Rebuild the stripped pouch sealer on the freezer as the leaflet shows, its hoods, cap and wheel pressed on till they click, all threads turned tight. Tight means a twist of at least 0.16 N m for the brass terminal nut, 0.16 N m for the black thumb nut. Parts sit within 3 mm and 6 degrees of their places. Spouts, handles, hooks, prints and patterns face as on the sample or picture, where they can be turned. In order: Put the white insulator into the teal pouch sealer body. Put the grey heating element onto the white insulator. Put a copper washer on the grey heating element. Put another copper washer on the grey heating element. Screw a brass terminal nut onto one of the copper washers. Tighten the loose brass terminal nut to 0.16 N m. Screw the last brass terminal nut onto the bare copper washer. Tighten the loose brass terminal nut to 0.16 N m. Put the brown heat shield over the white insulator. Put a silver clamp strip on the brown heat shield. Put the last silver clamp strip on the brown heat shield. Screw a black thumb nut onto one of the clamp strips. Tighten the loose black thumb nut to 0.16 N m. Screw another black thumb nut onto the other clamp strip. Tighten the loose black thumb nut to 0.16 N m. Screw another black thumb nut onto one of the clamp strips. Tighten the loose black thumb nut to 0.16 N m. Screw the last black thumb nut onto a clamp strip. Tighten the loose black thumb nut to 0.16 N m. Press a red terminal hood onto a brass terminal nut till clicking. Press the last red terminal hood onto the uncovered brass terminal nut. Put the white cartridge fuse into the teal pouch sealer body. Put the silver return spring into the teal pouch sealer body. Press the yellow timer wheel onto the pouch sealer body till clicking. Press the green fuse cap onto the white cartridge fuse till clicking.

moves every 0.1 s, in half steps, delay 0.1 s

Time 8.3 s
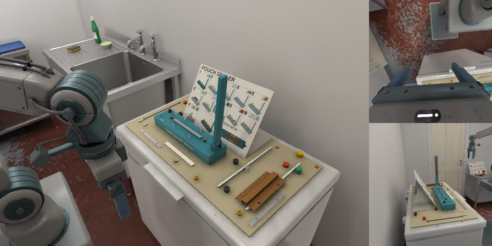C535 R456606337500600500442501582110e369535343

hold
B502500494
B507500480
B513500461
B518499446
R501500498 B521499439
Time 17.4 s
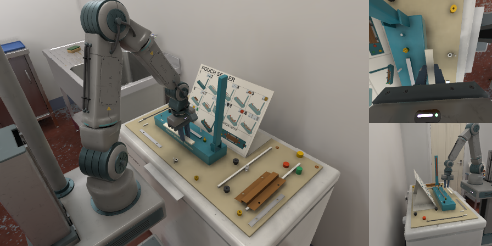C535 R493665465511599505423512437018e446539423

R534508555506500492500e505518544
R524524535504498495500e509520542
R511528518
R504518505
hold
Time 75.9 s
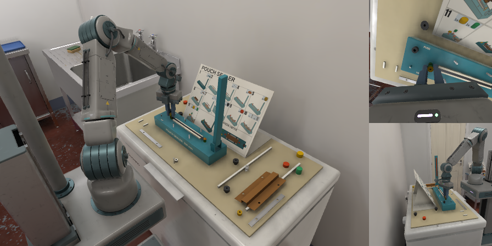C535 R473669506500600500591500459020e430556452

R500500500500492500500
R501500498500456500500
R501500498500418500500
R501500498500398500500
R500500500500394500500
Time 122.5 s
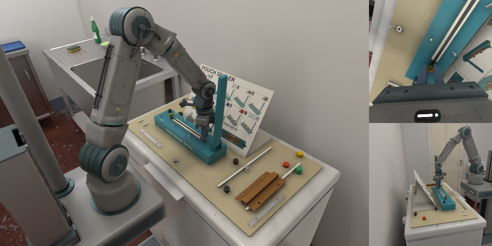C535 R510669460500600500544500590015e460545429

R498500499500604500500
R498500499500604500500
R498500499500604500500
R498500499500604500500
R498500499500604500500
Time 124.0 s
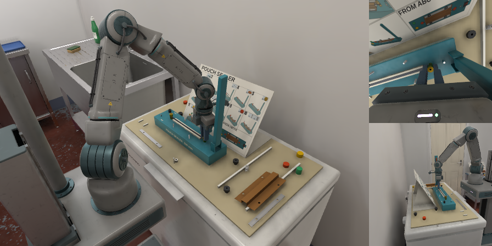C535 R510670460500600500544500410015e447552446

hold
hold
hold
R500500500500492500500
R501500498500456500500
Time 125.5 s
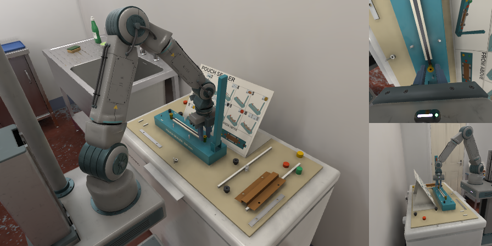C535 R510669460501600500572500570025e458546431

R500500500502396501500
R500500500500396500500
R500498500500396500500
R500500500499396502500
R501500498500398500500
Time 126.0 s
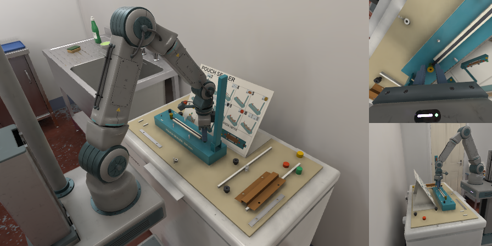C535 R510669460501600500482500598025e464545425

R500500500500398500500
R498500499500396500500
R500500500500396500500
R500500500500404500500
R500500500500440500500
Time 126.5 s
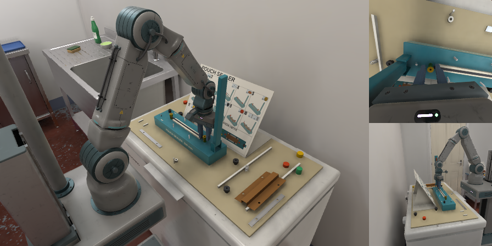C535 R510669460501600500407501537025e469545420

R500500500500478500483
hold
hold
hold
R500500500500508500500
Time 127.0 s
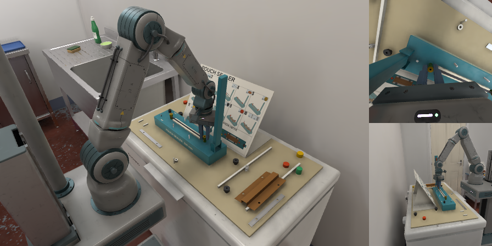C535 R510669460501600500406501534015e469545419

R500500500500542500500
R500500500500580500500
R500500500500598500500
R500500500500600500500
R500500500500600500500
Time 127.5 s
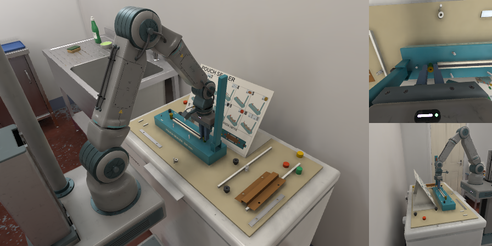C535 R510669460501600500456500590015e466545423

R500500500500600500500
R500500500500600500500
R500500500500602500500
R501500498500602500500
R501500498500600500500
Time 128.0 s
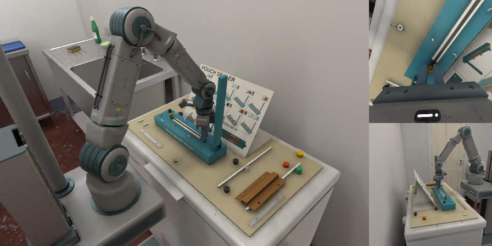C535 R510669460500600500539500592015e461545429

R501500498500600500500
R500500497500600500500
R500500497500602500500
R500500497500602500500e474508528
R500500497500600500500
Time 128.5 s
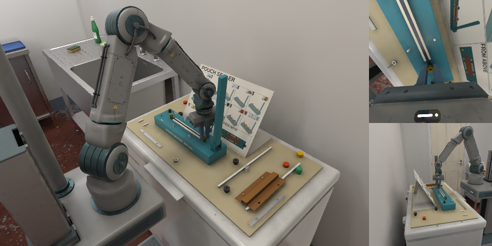C535 R510669460500600500598500522015e455547435

R500500497500600500500
R498500499500602500500
R498500499500598500500
R498500499500562500500
R498500499500524500500
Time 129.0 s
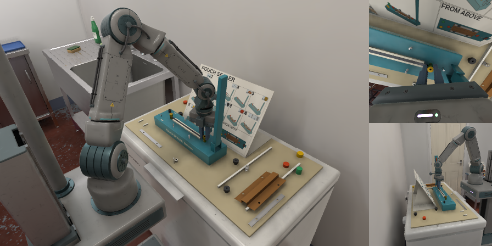C535 R510670460500600500584500445015e450549442

hold
hold
R498500499500504500511
hold
hold
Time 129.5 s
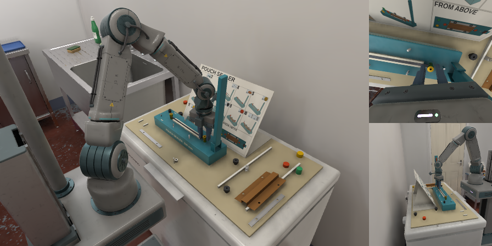C535 R510670460500600500582500443026e450550442

hold
hold
hold
R500480497500498500500
R493466492498492499500
R472476474497472498500
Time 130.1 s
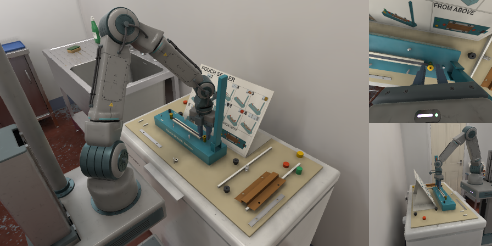C535 R509666459501600500583500445026e448548439

R455500454494448498518
R455510436494432498500
R468510426493426500500
R483506422493424500500
R499502424493422500500
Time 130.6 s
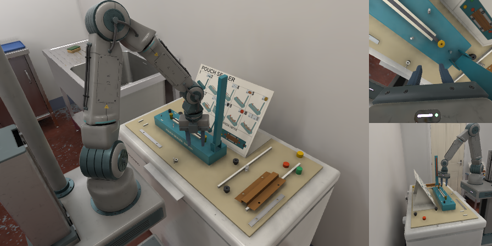C535 R500667442504600496600496503044e446540425

R514500425492422501500
R527502428492422504500
R540504433492422504500
R552506437492422504500
R562508441492422504500
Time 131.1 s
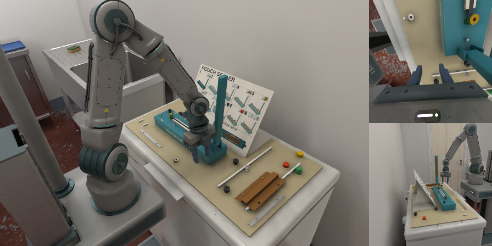C535 R508668423506600493572501569044e454539416

R568510446492422504500
R576510452490422503500
R581510455490422503500
R584512461491422506500
R589512464490422507500
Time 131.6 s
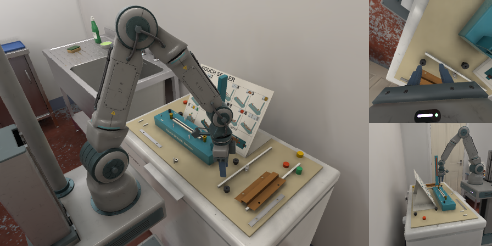C535 R529671411509599490507510599044e470543413

R590514470491424506500
R588514476491426506500
R580514480491434506500
R568514486492444504500
R552516491493456502500
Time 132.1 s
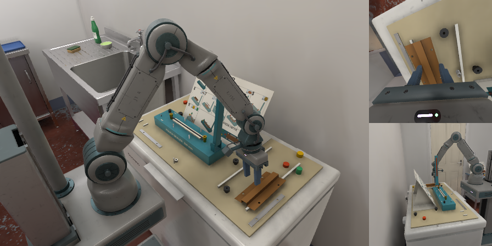C535 R553675404511599487443517580044e487552408

R536516495494470501500
R518510499497484500500
hold
hold
R498500499
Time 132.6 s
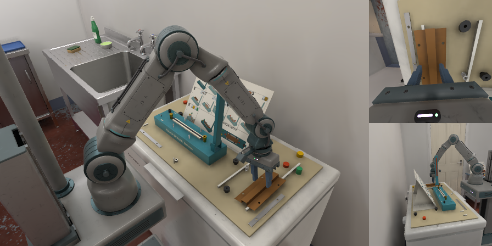C535 R556677403512598486434518573044e491554407

hold
hold
hold
R500514500
R500528500500502497500
R500534500
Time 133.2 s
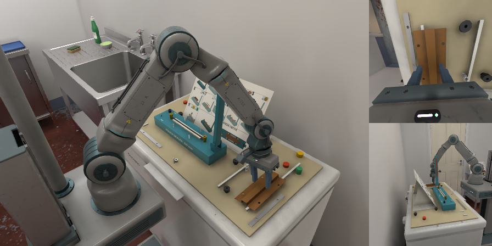C535 R556680403512598486435519574044e492556408

R500530500
R500520500
R500512500
hold
R500502500
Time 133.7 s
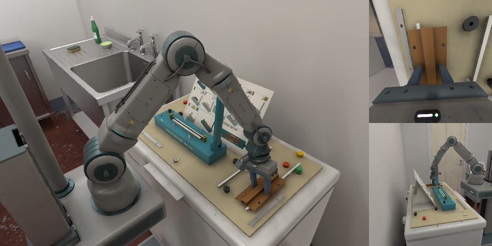C535 R556685403513598486435519574044e495558409

R500500500500500500475
hold
hold
hold
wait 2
R496480499500498500500
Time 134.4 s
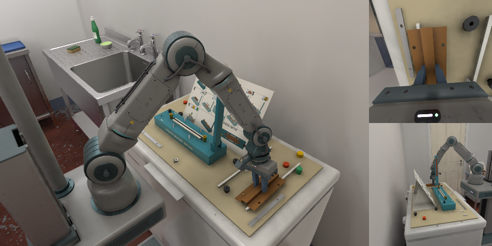C535 R557685403513598486435519574023e495558409

R487462500500494503500
R462454501499486504500
R439458502499476504500
R422462504500468507500
R414466505500464507500
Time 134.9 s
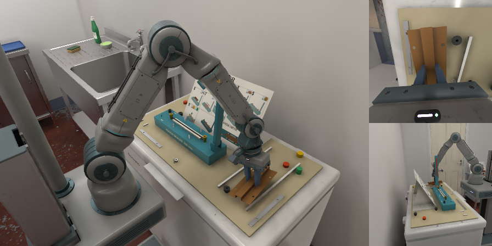C535 R542673404511599488421516559023e483548405

R411472509500464507500
R412476511500464507500
R415480514498462509500
R417482518500462507500
R419486525500462507500
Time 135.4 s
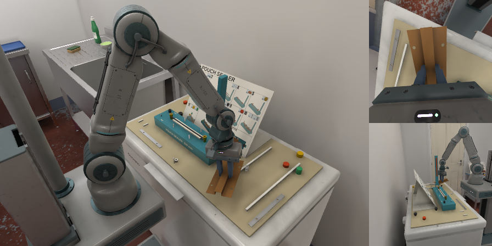C535 R519667408509599491405512527023e466539400

R423488530500462507500
R427490541500464507500
R430490550501464506500
R435490566501462506500
R443490580501464506500
